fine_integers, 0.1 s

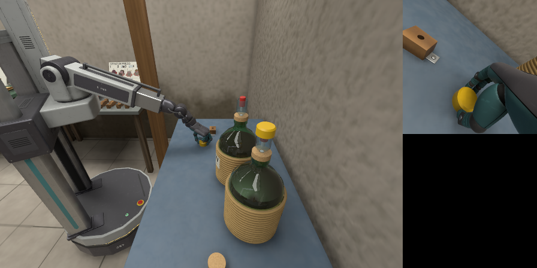R 620 -326 20, 0 0 -100, 80 -60 0, 40, tips 16 21 121, 24 77 123, 6 75 123, -9 31 76, -18 31 68. Base. Camera 240 -1096 623, 37 76 -54, 89 -45 -3
62025,-32571,2027,28091,14040,-29,4010,1558,2064,12135,2357,7678,12287,629,7469,12259,-868,3050,7563,-1798,3133,6763,0,0,0

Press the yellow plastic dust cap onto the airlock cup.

62023,-32572,2031,28091,14040,-29,2510,1658,4164,11535,2257,6378,12087,629,6069,11859,-868,2950,7163,-1598,3133,6363,0,-4,0
